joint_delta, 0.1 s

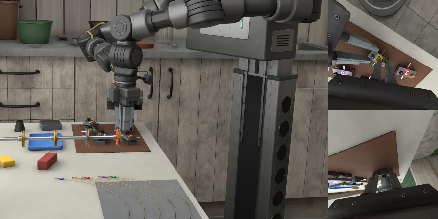R joints 55 34 -81 112 -34 -37 81, 516 -43 20, 45 56 -69, -78 63 0, 30. L joints 89 -6 -110 69 -72 6 151, 544 -8 32, 0 0 -100, 26 97 0, 11. Torso joints 678. Base. Camera 1544 1212 443, -67 -71 -22, -73 68 4

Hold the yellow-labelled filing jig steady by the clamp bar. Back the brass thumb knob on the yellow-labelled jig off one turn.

R500500500500500501499470 L478505542486466468678489 B500500500
